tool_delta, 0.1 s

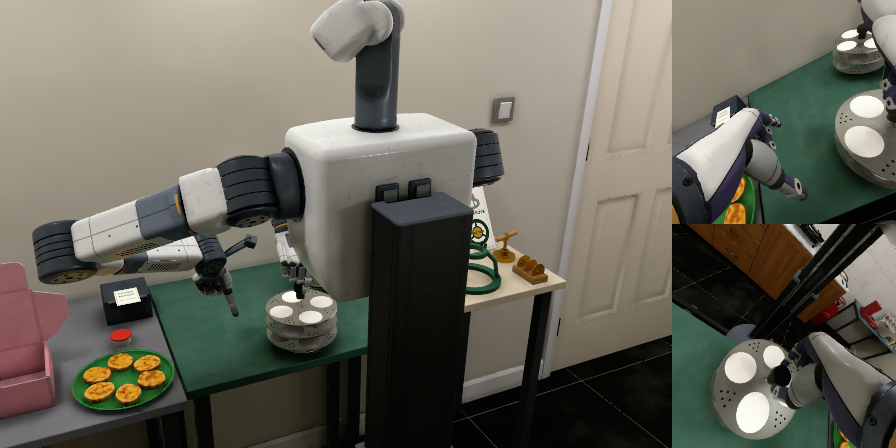R -82 771 1412, 0 100 0, 41 0 -91, 17, tips 15 24 124, 15 68 125, 7 45 62, -10 43 56, -22 42 51. L -255 781 1353, 24 97 11, 42 0 -91, 71, tips 15 12 123, 16 -106 124, 6 -44 74, -10 -40 66, -22 -39 60. Base. Camera 937, 0 39 92, 100 -1 0

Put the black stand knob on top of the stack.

R500503500500500500485t501518495i503482495m500500500r500500500l501499501 L500500500500500500499t500500500i500500500m500500500r500500499l500500500 B500500500
